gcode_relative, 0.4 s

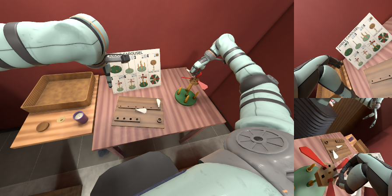R 481 -497 208, 0 0 -100, 6 100 0, 0, tips 15 33 91, 16 44 92, 5 36 62. L 468 -2 335, 0 0 -100, -100 0 0, 81, tips 13 10 103, 18 -89 104, 3 -90 105. Camera 131 -30 605, 55 -24 -80, -35 -94 4

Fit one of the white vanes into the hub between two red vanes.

T1 G91 G1 X-0.3 Y-1.6 Z-12.1
T1 M100 (thumb) 0.8 2.5 -1.8
T1 M100 (index) 1.0 -3.1 -2.2
T2 G91 G1 X0.1 Y0.3 Z0.0
